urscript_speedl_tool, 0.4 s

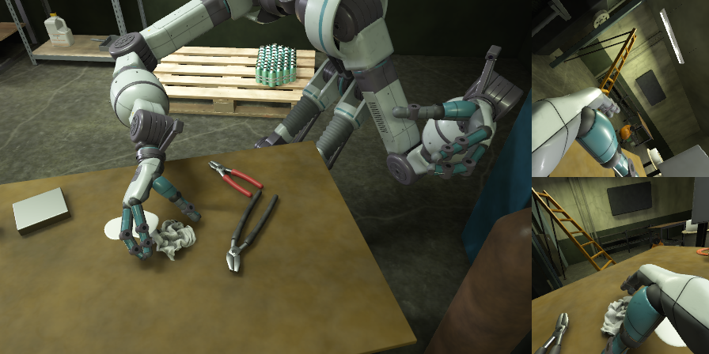R -219 645 561, 52 70 -49, -60 -11 -79, 119, tips 22 -13 152, 30 128 154, 6 130 155. L 259 394 556, -98 1 -18, -18 -3 98, 119, tips 21 13 152, 30 -130 154, 6 -130 154. Camera 675, -1 66 75, 100 2 0

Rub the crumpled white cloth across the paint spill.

speedl(in_tool([-0.004, 0.006, 0.016, 0.00, 0.00, 0.00]), a=5) # right
rq_move(9) # right
set_thumb([-0.002, 0.008, 0.001]) # right
set_index([0.000, -0.008, 0.001]) # right
set_middle([0.000, -0.007, 0.000]) # right
speedl(in_tool([0.000, 0.000, 0.000, 0.00, 0.00, 0.00]), a=5) # left
rq_move(0) # left
set_thumb([0.000, 0.000, 0.000]) # left
set_index([0.000, 0.000, 0.000]) # left
set_middle([0.000, 0.000, 0.000]) # left
